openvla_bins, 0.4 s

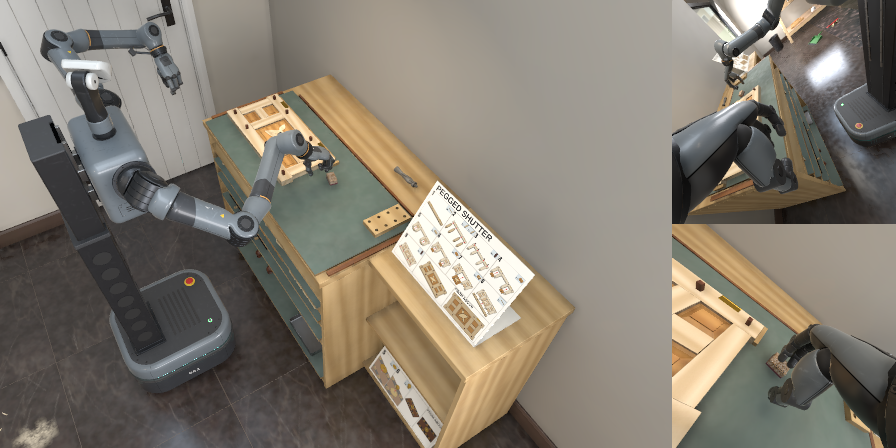R -65 -198 1976, 0 65 76, 86 -39 33, 42, tips 17 18 124, 26 76 125, 6 76 125, -13 40 66. L -653 -532 2148, 0 65 76, -66 -57 49, 20, tips 17 -21 107, 26 -72 109, 6 -44 75, -13 -40 67. Base. Camera 2294, 0 -65 -76

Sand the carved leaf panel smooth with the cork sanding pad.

164 123 135 128 152 157 110 128 128 128 128 128 128 128 128 128 128 128 128 128 128 128 128 128 128 53 128 128 128 128 128 128 128 128 128 128 128 128 128 128 128
